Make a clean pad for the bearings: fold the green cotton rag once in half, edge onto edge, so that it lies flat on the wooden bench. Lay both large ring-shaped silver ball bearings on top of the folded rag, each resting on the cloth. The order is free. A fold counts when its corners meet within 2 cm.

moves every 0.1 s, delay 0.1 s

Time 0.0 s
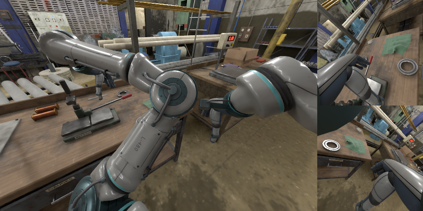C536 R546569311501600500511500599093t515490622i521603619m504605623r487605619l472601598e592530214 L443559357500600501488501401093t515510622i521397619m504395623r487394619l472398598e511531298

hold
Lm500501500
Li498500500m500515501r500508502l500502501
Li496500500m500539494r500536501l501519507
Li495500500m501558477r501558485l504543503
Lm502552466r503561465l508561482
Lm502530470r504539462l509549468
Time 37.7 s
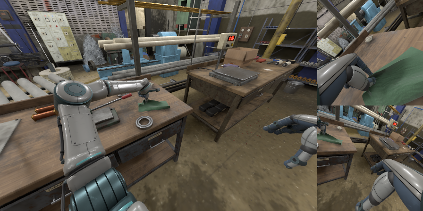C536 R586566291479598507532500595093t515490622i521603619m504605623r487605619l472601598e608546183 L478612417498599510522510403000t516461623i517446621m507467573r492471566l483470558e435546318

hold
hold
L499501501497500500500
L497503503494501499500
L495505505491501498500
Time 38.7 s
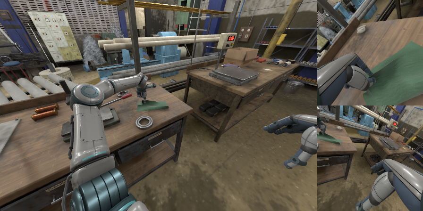C536 R586566291479598507532500595093t515490622i521603619m504605623r487605619l472601598e607546183 L474616420503598483519483403000t516461623i517446620m507467573r492471566l483470558e440551324

L498508504496501499500
L499507503498500500500
L499505501
hold
hold
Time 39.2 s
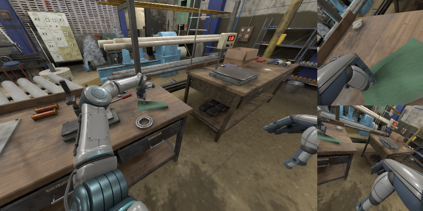C536 R586566291479598507532500595093t515490622i521603619m504605623r487605619l472601598e607546183 L473620421504597477518476405000t516461623i517446620m507467573r492471566l483470558e445555328

hold
hold
hold
hold
hold
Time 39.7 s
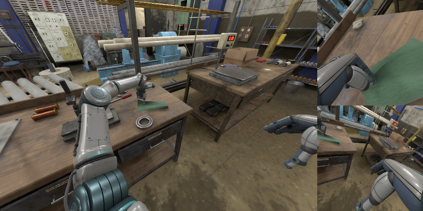C536 R586566291479598507532500595093t515490622i521603619m504605623r487605619l472601598e607546183 L473620421504597477518476405000t516461623i517446620m507467573r492471566l483470558e445555328

hold
hold
L498500501500501503500
L495499502500502505500
L493499503499502507500
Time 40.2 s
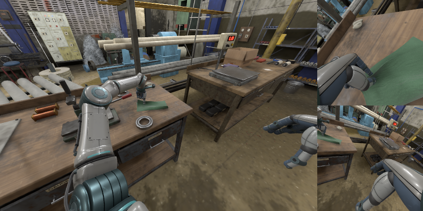C536 R586566291479598507532500595093t515490622i521603619m504605623r487605619l472601598e608546183 L472620422501597477518477404000t516461623i517446620m507467573r492471566l483470558e445555328

L492500503499502509500
L493500503500502509500
L495500502500501507500
L497500501
hold
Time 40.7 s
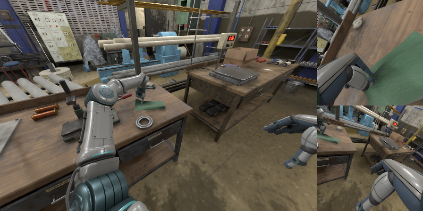C536 R586566291479598507532500595093t515490622i521603619m504605623r487605619l472601598e607546183 L468620423488596476518478404000t516461623i517446620m507467573r492471566l483470558e450554329

L500500500500501500500
L500500500
hold
hold
hold
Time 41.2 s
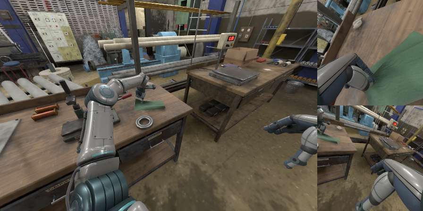C536 R586566291479598507532500595093t515490622i521603619m504605623r487605619l472601598e607546183 L468620423487596476518478404000t516461623i517446620m507467573r492471566l483470558e450554329

hold
Lt500492497i501504499m500500503r499499502l501500502
Lt500499498i500498500m500499506r499499506l500500505
Lt499503499i499494501m500497512l500499510
Lt500504499i499493501m500498507r500500507
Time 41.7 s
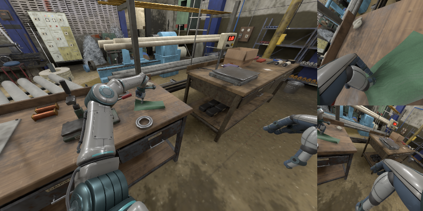C536 R586566291479598507532500595093t515490622i521603619m504605623r487605619l472601598e607546183 L468620423487596476518478404000t516461622i517445621m507467576r492470570l483470561e450554329

Lt499504500r500500505
Lt500502500m500499505r500499503l500498505
Lr500499502l500499502
Lr500499502l500499502
Li500501500l500499502
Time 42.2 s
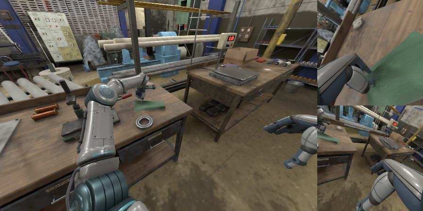C536 R586566291479598507532500595093t515490622i521603619m504605623r487605619l472601598e607546183 L468620423487596476518478404000t515465622i516439622m507464586r492469577l482468569e450554329

hold
L504500499
L508500499500501499500
L511500499501502499500
L512500498501502498500
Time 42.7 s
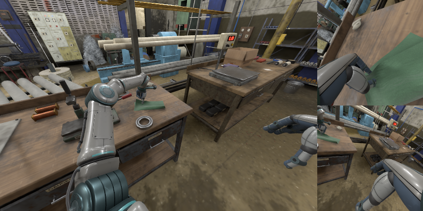C536 R586566291479598507532500595093t515490622i521603619m504605623r487605619l472601598e607546183 L470620423488596476517478404000t515465622i516440622m507464587r492469579l482467571e450553329

L512500498
L512500498501501498500
L513500499501502498500
L513500499501502498500
L513500498500502499500
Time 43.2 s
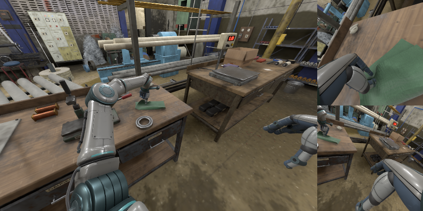C536 R586566291479598507532500595093t515490622i521603619m504605623r487605619l472601598e607546183 L477620422490597478513480403000t515465622i516440622m507464587r492469579l482467571e451553329

L512500498500502499500
L511500498501502498500
L509500499
L505500499
hold
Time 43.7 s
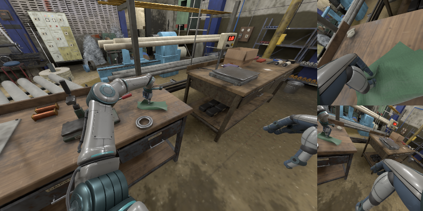C536 R586566291479598507532500595093t515490622i521603619m504605623r487605619l472601598e608546183 L483620421492598480510480402000t515465622i516440622m507464587r492469579l482467571e452552329

L500500500
hold
hold
hold
hold
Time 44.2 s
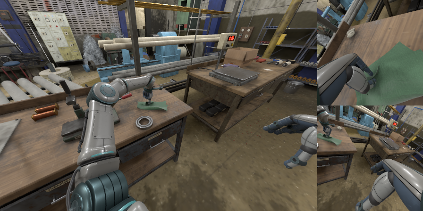C536 R586566291479598507532500595093t515490622i521603619m504605623r487605619l472601598e607546183 L483620421492598480510480402000t515465622i516440622m507464587r492469579l482467571e452552329

hold
hold
hold
hold
hold
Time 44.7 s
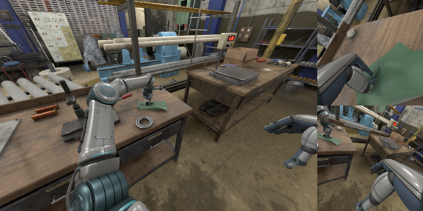C536 R586566291479598507532500595093t515490622i521603619m504605623r487605619l472601598e607546183 L483620421492598480510480402000t515465622i516440622m507464587r492469579l482467571e452552329

hold
hold
hold
hold
hold
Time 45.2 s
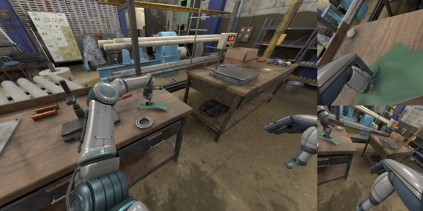C536 R586566291479598507532500595093t515490622i521603619m504605623r487605619l472601598e607546183 L483620421492598480510480402000t515465622i516440622m507464587r492469579l482467571e452552329

Lt500495500i501505499
hold
hold
Lt500495500i501504499
Li501504499
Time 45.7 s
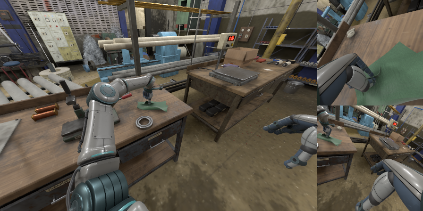C536 R586566291479598507532500595093t515490622i521603619m504605623r487605619l472601598e607546183 L483620421492598480510480402000t515462622i517445621m507464587r492469579l482467571e452552329

Lt499495500i500504499
Lt500493499i500504499
Lt500492499i500504499
Lt500491498i501504499
Lt500490498i500501500
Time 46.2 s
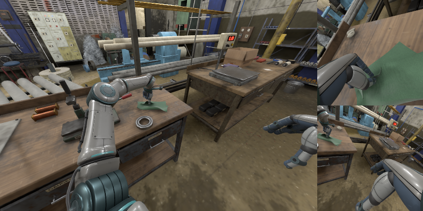C536 R586566291479598507532500595093t515490622i521603619m504605623r487605619l472601598e607546183 L483620421492598480510480402000t515462624i517447620m507463588r492469579l482467571e452552329

Lt501490496i501505499m500501498r500500498l501500499
Lt501486494i501508497m500502496r500501496l501501496
hold
Lm500502496r500501496l501501496
Lt501487495m500502496r500501496l501501496
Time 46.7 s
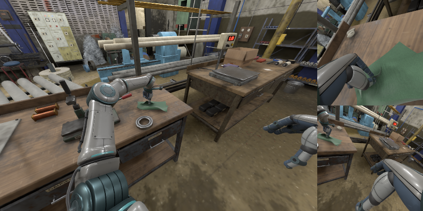C536 R586566291479598507532500595093t515490622i521603619m504605623r487605619l472601598e607546183 L483620421492598480510480402000t515461624i517447620m506463586r492470575l482468567e452552329

Lm500502496r500501496
Lm500502496r500501496l501500496
Lm500502496r500501496l501500497
Lm500502496r500501496l501500497
Lm500502496r500501496l501500498
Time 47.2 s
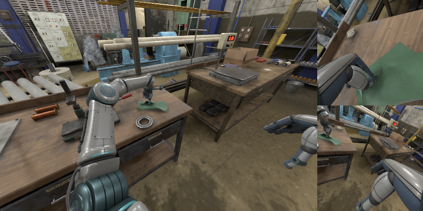C536 R586566291479598507532500595093t515490622i521603619m504605623r487605619l472601598e607546183 L483620421492598480510480402000t515461624i517447620m506464582r492471570l483469561e452552329

Lm500501496
Lm501501496r500500497
Lm501501496
L499499500m500501496
L496496500m500501496
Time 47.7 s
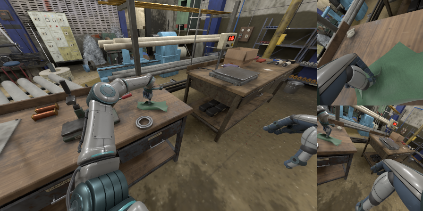C536 R586566291479598507532500595093t515490622i521603619m504605623r487605619l472601598e607546183 L483620421492598480510480402000t515461624i517447620m507465579r492472567l483469559e452552329

L492493501m500501496r499499498
L490491501m500501496
L489490501
L488490502m500501498r500499497
L487492503
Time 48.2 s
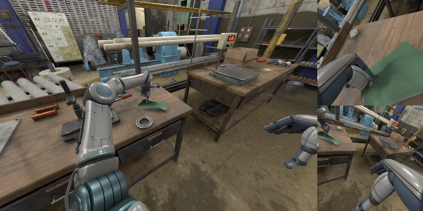C536 R586566291479598507532500595093t515490622i521603619m504605623r487605619l472601598e607546183 L478615422492598480510480402000t515461624i517447620m506466574r492471567l483469559e450552328

L487494504501500499500
L487495505
L487497505501500500500
L489499505502500500500
L490499506
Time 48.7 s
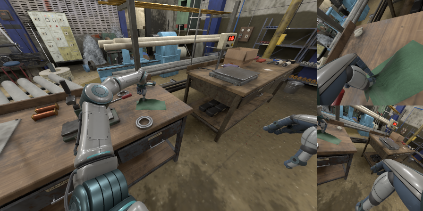C536 R586566291479598507532500595093t515490622i521603619m504605623r487605619l472601598e608546183 L471613424493598481509482402000t515461624i517447620m506467573r492470566l483469559e447552328

L492498504501500499500
hold
L499500500
hold
hold
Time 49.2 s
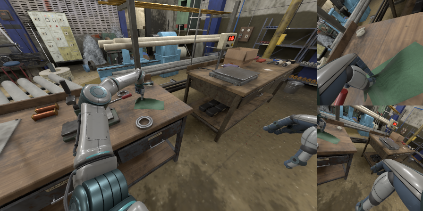C536 R586566291479598507532500595093t515490622i521603619m504605623r487605619l472601598e608546183 L469612425494598483509483402000t515461624i517447620m506467573r492470566l483469559e445553327

hold
hold
hold
hold
hold
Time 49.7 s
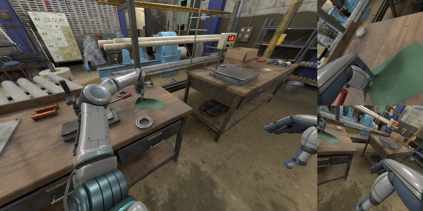C536 R586566291479598507532500595093t515490622i521603619m504605623r487605619l472601598e607546183 L469612425494598483509483402000t515461624i517447620m506467573r492470566l483469559e445553327

L500505502499498500500
L500510504498497500500
L501513505498498500500
L501513504499498500500
L500511503
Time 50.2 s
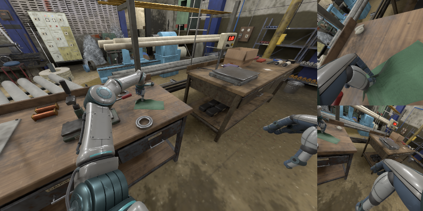C536 R586566291479598507532500595093t515490622i521603619m504605623r487605619l472601598e607546183 L469617427494598480512481403000t515461624i517447620m506467573r492470566l483469559e448555329

L500509502
hold
L500502501
hold
hold
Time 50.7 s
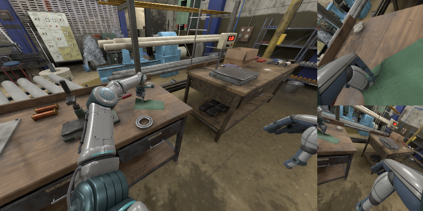C536 R586566291479598507532500595093t515490622i521603619m504605623r487605619l472601598e607546183 L469620428495598480513481403000t515461624i517447620m506467573r492470566l483469559e450557330

hold
hold
hold
hold
L500500501r499500499l500500501
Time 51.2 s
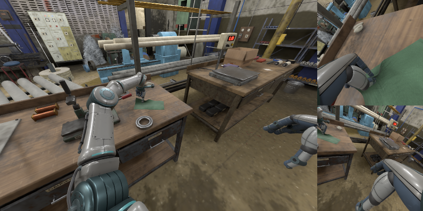C536 R586566291479598507532500595093t515490622i521603619m504605623r487605619l472601598e607546183 L469620428495598480513481403000t515461624i517447620m506467573r492470566l483469559e450557330

L500500502t500493496i500503499m500500502r499500502l500500502
L500500503t500503498i499493502m500499503r499499507l501501505
L500500504t500510499i498487503m500499507r500499506l500499507
Lt500511499i498486502m500497509l500499506
L500500502t500509500i499492501m500498508r500499503l500499504
